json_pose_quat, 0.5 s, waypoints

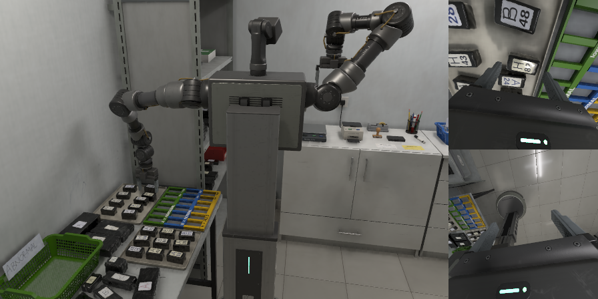R 339 -307 1389, 0 0 -100, 0 -100 0, 110. L 278 580 820, 0 0 -100, -12 -99 0, 86. Base. Camera -1336 -99 1729, 91 15 -37, 16 -99 -1
{"right": {"position": [0.339, -0.307, 1.389], "rotation": [0.000, -1.000, 0.001, 0.000], "gripper": 0.110}, "left": {"position": [0.278, 0.580, 0.820], "rotation": [0.001, 0.998, -0.062, 0.000], "gripper": 0.086}, "base": [0.000, 0.000, 0.000]}

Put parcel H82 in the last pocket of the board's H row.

{"left": {"position": [0.280, 0.581, 0.783], "rotation": [0.001, 0.998, -0.067, 0.000]}}
